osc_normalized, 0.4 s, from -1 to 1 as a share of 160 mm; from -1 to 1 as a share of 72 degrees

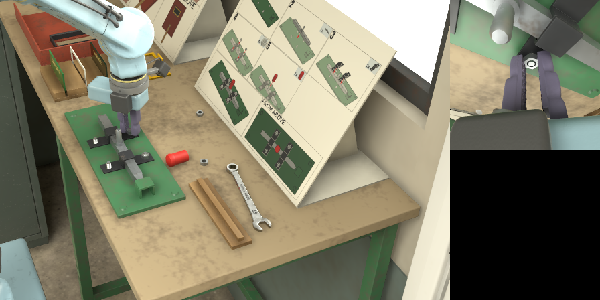R 416 254 947, 1 0 -100, -68 73 0, 12. Camera 111 -741 1667, 36 72 -60, 90 -43 2

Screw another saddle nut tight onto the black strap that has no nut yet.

[0.012, -0.005, 0.018, -0.001, 0.000, 0.137, 0.25]
